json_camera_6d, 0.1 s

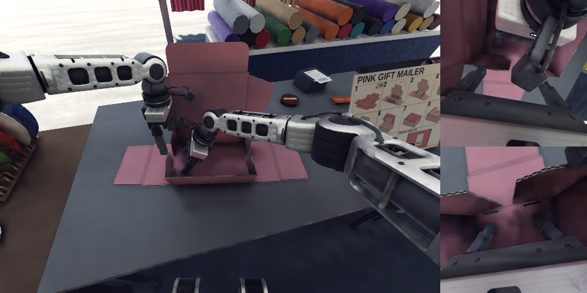R -119 44 616, -52 56 64, -4 -76 64, 85. L -164 -26 550, 1 76 65, 4 65 -76, 108. Base. Head 0 50. Camera 518, 0 -64 -76
{"right": {"position": [-0.119, 0.044, 0.616], "rotation": [-0.852, -0.312, -0.420, -0.037, -0.765, 0.643], "gripper": 0.085}, "left": {"position": [-0.164, -0.026, 0.550], "rotation": [0.999, -0.030, 0.026, 0.040, 0.653, -0.756], "gripper": 0.108}, "base": [0.000, 0.000, 0.000], "head": [0.001, 0.874]}

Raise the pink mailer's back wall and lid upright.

{"right": {"position": [-0.120, 0.052, 0.625], "rotation": [-0.857, -0.306, -0.414, -0.037, -0.765, 0.643], "gripper": 0.085}, "left": {"position": [-0.163, -0.006, 0.552], "rotation": [0.999, -0.033, 0.039, 0.051, 0.665, -0.745], "gripper": 0.109}, "base": [0.000, 0.000, 0.000], "head": [0.001, 0.874]}
